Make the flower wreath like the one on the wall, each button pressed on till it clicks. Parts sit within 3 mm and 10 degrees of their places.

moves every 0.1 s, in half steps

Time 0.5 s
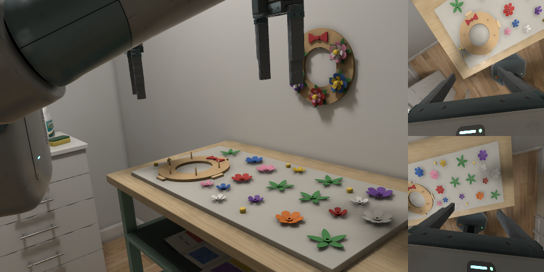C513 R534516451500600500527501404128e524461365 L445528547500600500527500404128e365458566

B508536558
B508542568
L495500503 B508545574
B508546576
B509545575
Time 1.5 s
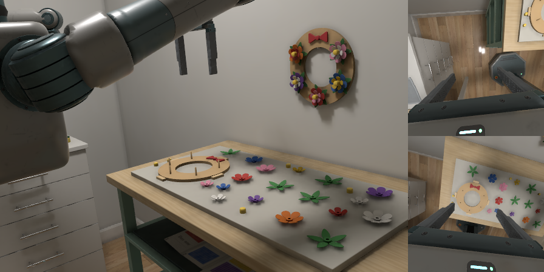C513 R493516547500600499565499424128e521461465 L372529595500600499565499424128e290458577

hold
hold
hold
hold
hold
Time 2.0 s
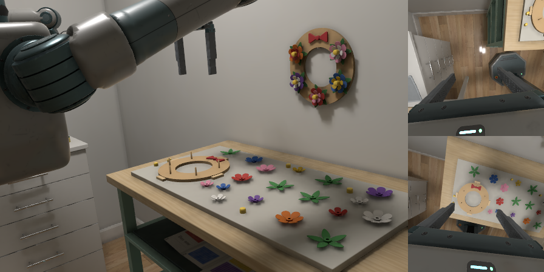C513 R493516547500600500566500425128e520461468 L372528595500600500566500424128e288458576

hold
hold
hold
R508512502500502500500
R513528512500504500500
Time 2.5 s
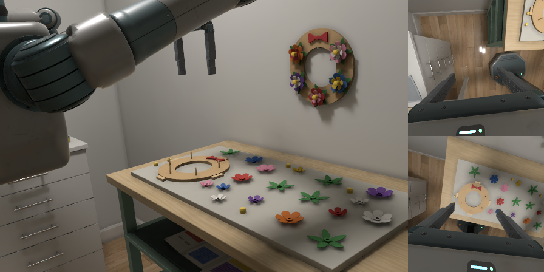C513 R493516548500600500565500424128e520461468 L371528595500600500566500425128e288458576

R523556526500508500500
R536580538500510500500
R546600548500514500500
R553612554502516501460
R556618557502516499460
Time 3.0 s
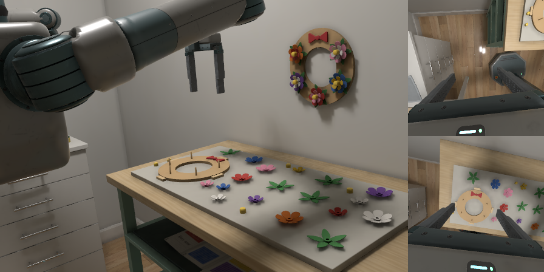C513 R501533557499600499559500419110e520471473 L371528595500600500566500425128e288458576

R555620559502516499460
R554620556501516498482
R552618556502516499500
R549616551502516499500 L499498498
R544614547502514499500
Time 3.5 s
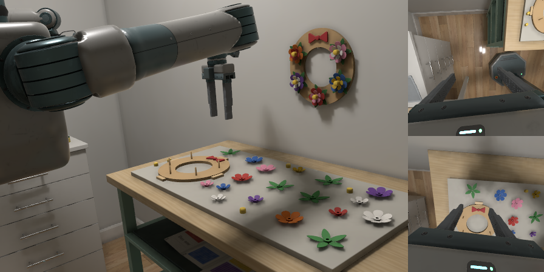C513 R511557568499600499550500413077e517486482 L371528595500600500566500425128e288458576

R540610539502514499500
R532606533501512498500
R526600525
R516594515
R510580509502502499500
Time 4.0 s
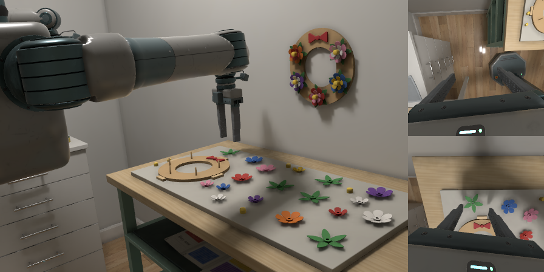C513 R516578574499600499544500410077e512500489 L371528595500600500566500425128e288458576

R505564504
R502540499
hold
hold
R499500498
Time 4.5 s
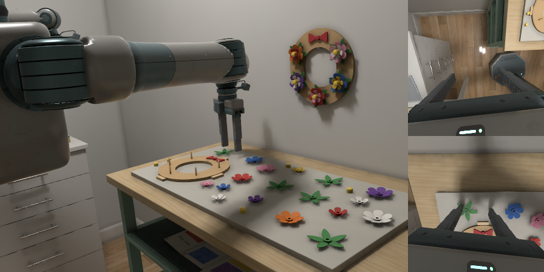C513 R517585575500600500544500410077e511505490 L371528595500600500566500425128e288458576

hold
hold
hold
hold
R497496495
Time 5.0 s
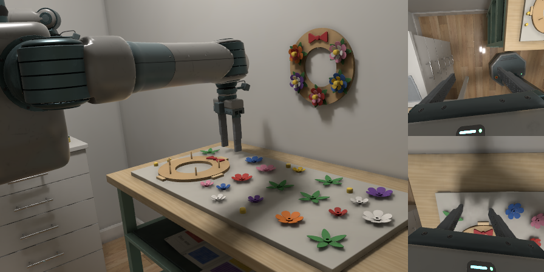C513 R517585575500600500544500410077e511505490 L371528595500600500566500425128e288458576

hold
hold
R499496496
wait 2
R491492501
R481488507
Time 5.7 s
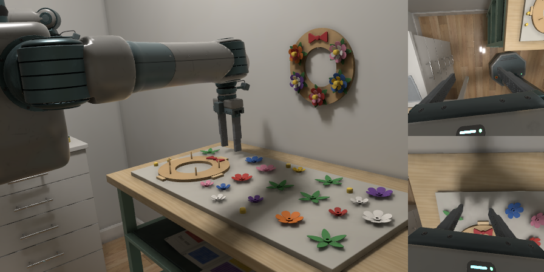C513 R517584575500600500544500410077e511505490 L371528595500600500566500425128e288458576

R458488521
R438490531
R421496541
R416498543
R428502537500498500500
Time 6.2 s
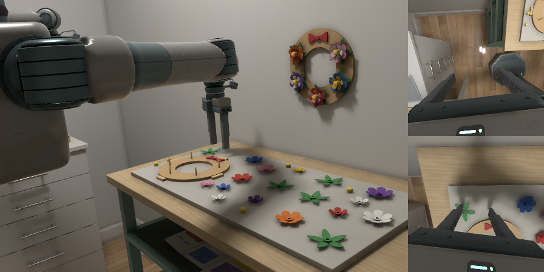C513 R505583581500600500544500410077e505504496 L371528595500600500566500425128e288458576

R446504525
R469504513
hold
hold
hold
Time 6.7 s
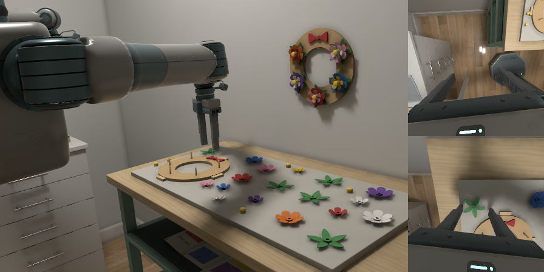C513 R498584585500600500545500411077e500505500 L371528595500600500566500425128e288458576

hold
R499508498
R498518499
R499528498
R499528498
R499520498
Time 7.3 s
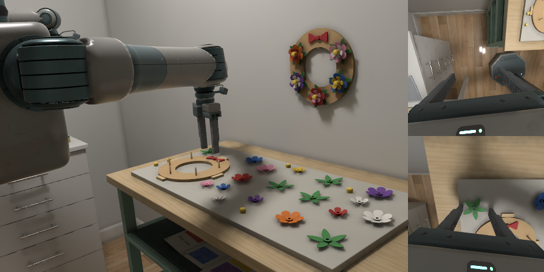C513 R498588585500600500545500411077e499507500 L371528595500600500566500425128e288458576

hold
hold
R499500496
R499498496501500498486
hold
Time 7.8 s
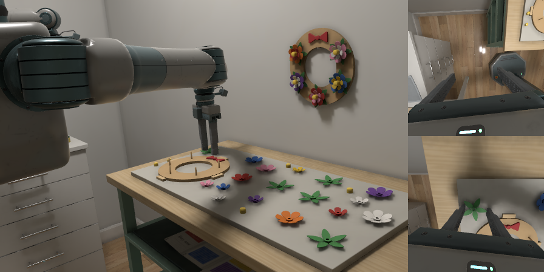C513 R498589585500600500545500411064e499508500 L371528595500600500566500425128e288458576

R501498496
hold
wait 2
R499482498
R497464495
R490436486
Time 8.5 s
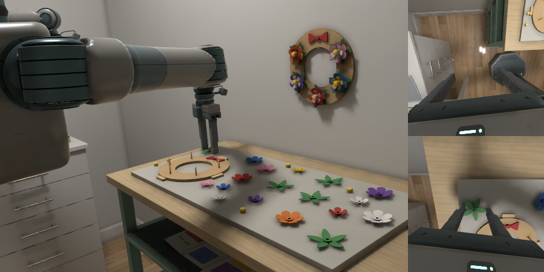C513 R498588585500600500545500411064e499507500 L371528595500600500566500425128e288458576

R480420471e529444482
R459424444
R441444419
R427472403
R427494403
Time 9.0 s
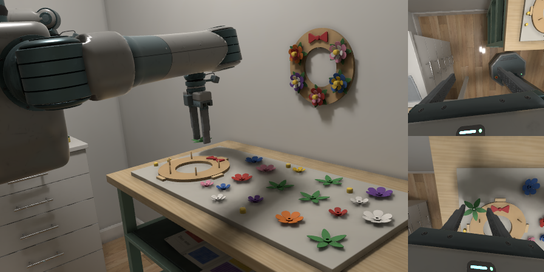C513 R490576575501600501545500411064e509497492 L371528595500600500566500425128e288458576

R441512419
R459522444
R476520468
hold
R494504492
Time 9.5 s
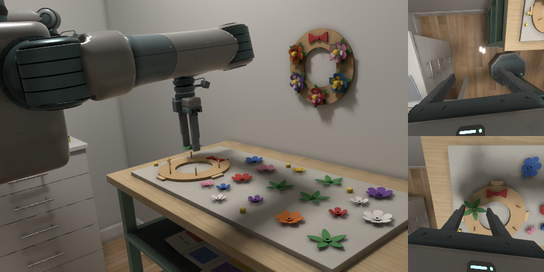C513 R482579564501600500545500411064e515497486 L371528595500600500566500425128e288458577

hold
hold
hold
R501500498
R501504498499500502500
R499508498
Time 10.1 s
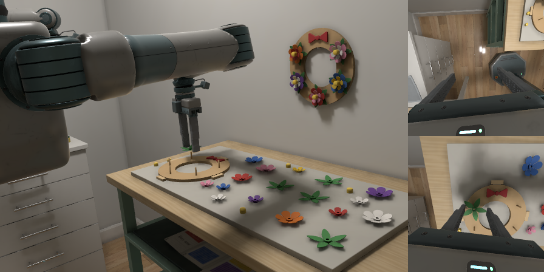C513 R482579564500600500545500411064e515497486 L371528595500600500566500425128e288458576

R499512498
R499512498
R501512498
hold
hold
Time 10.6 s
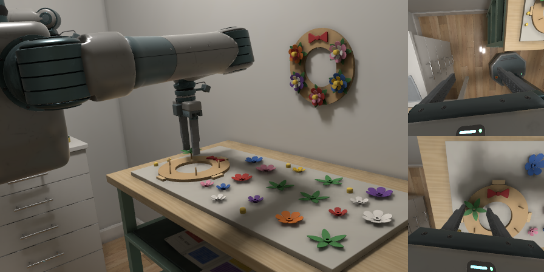C513 R482582564500600500545500411064e515499487 L371528595500600500566500425128e288458576

hold
hold
R499508496
R499520496
R499528496
R501528498
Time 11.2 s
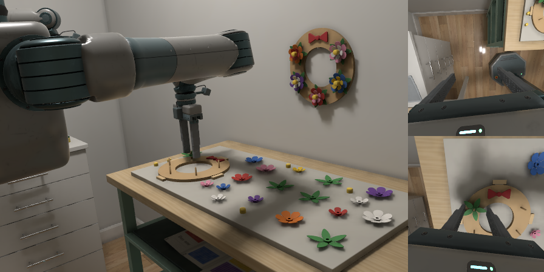C513 R482585564500600500545500411064e515500487 L371528595500600500566500425128e288458576

R499518498
R499510498500500500513
hold
hold
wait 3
R501480498
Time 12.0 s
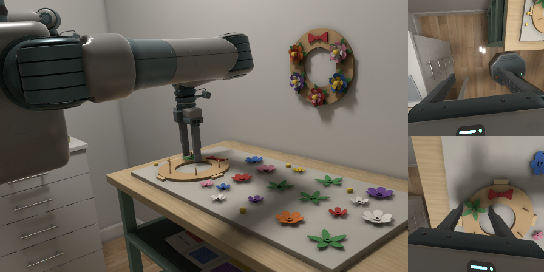C513 R482587564500600500545500411077e514502487 L371528595500600500566500425128e288458576

R504464493
R521442479
R543434461
R569444437
R592464419
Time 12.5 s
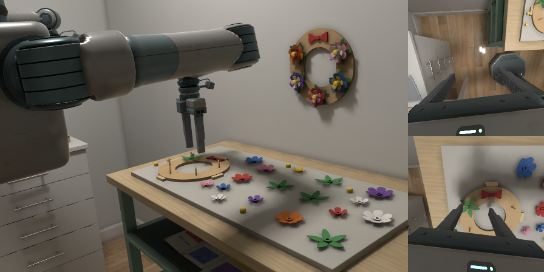C513 R487578560500600500545500411077e519496481 L371528595500600500566500425128e288458576

R604484406500498500500e565482405
R611494402
R611496402
R612498400500498500500
R612498400
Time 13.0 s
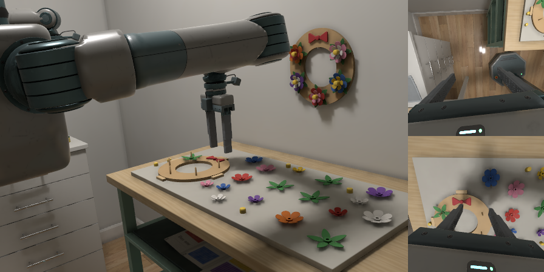C513 R508576542500600500546500411077e532494461 L371528595500600500566500425128e288459576

R614498401498498499500
R612498400498498499500
R613498403
R612498400500498500500e526498401
R612498400500498500500
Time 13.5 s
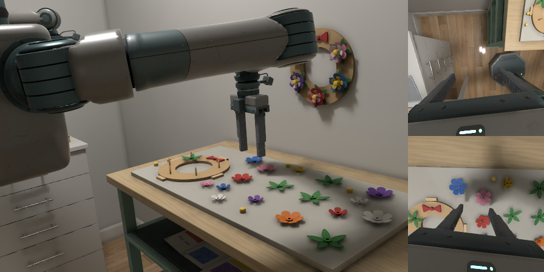C513 R531576523500600500547500412077e539495439 L371528595500600500566500425128e288459576

R612498400
R614500401500498500500
R613500403
R613498403
R611498402498498499500
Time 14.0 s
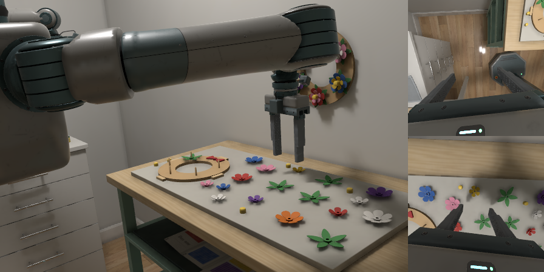C513 R553576505499600500548501412077e542495421 L371528595500600500566500425128e288459576

R609502402e501504435
R601514409501498498500e501508448
R589530420501498498500
R564542442
R538546464
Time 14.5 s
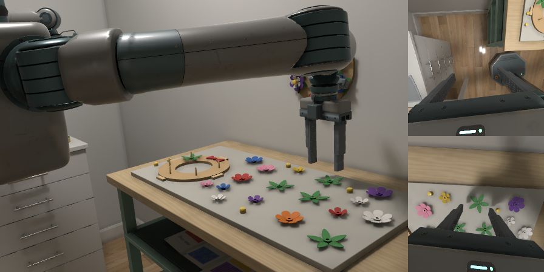C513 R572579488499600500549500413077e542497410 L371528595500600500566500425128e288459576

R518534482
hold
hold
hold
hold
hold
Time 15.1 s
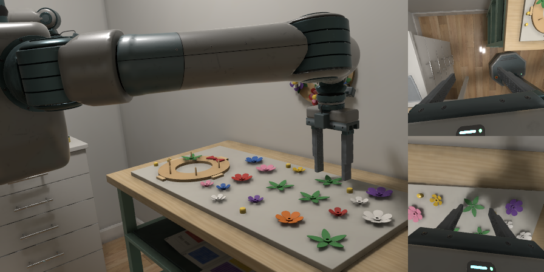C513 R575584486500600500550500413077e542499409 L371528595500600500566500425128e288459576

hold
R499498502
hold
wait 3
R498510499
R499520504500498500500
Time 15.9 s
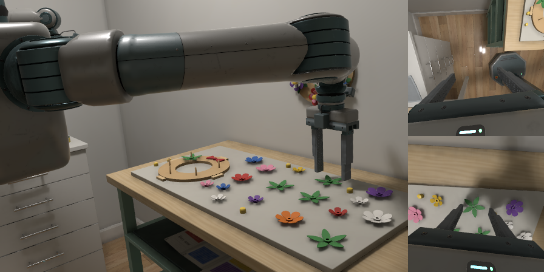C513 R575585487500600500550500413077e542500410 L371528595500600500566500425128e288459576

R499528504
R499530502
R500522500
hold
hold
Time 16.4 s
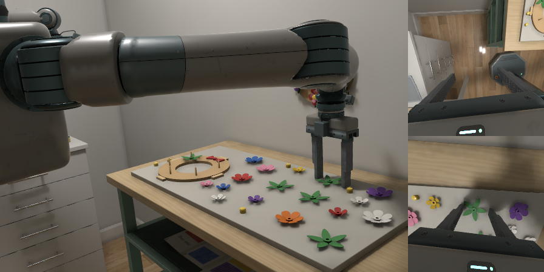C513 R575589487500600500550500414077e542502411 L371528595500600500566500425128e288459576

hold
R498498499500500500486
hold
hold
R499498498
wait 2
R499484498
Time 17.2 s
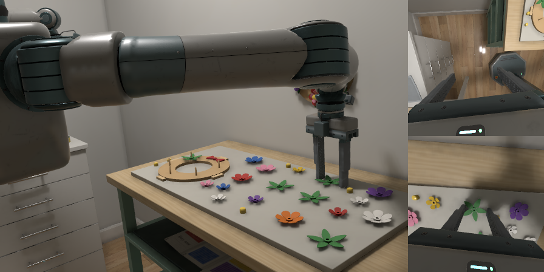C513 R575589487500600500550500414065e542502411 L371528595500600500566500425128e288459576

R496464499
R486436506
R469420518
R440426538
R414446555e500468534
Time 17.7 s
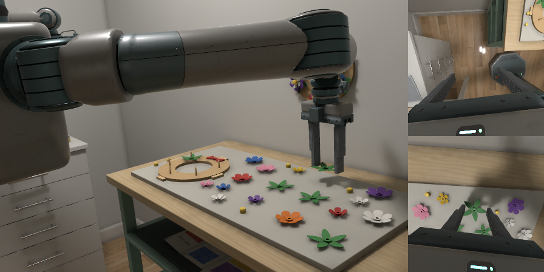C513 R571579490500600500550500414065e542497411 L371528595500600500566500425128e288459576

R393470570e499476544
R383486575
R379494576
R376496577
R377498575
